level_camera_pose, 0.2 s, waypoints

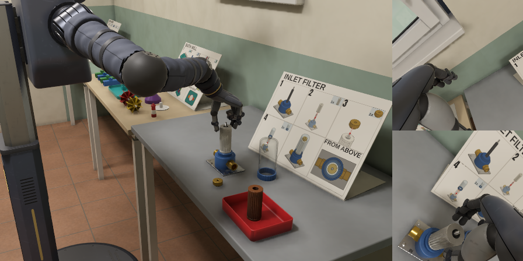R 89 451 1146, 0 100 0, 87 0 49, 47, tips 15 16 124, 24 78 125, 7 78 125, -10 41 66, -21 39 59. L 47 0 1404, 0 100 0, -87 0 -49, 96, tips 15 12 123, 21 -106 124, 4 -106 125, -13 -107 122, -28 -104 102. Camera 595, 0 38 93, 100 1 0
R522613537500600500587500549047t500500500i500500500m500500500r500500500l500500500 L512500601500600500413500451096t500500500i500500500m500500500r500500500l500500500

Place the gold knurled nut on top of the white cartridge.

R522604536500600500587500549047t500501500i500499500m500499500
